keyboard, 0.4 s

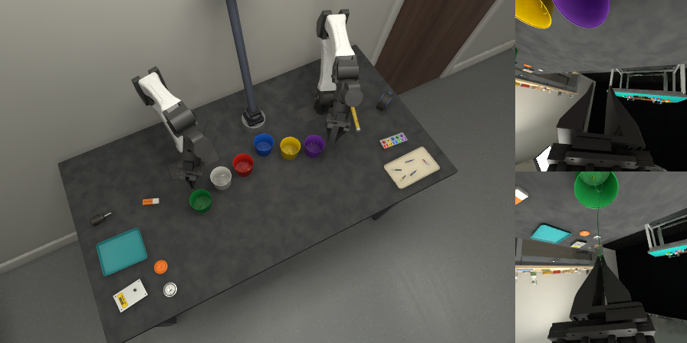R -219 1043 414, -12 70 -71, 99 5 -11, 3. L 265 1064 602, -16 70 -70, 98 1 -21, 26. Camera 2033, 0 91 41, 100 0 0

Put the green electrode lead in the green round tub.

R> d1 f60 s1 i6 e8 l2 x3
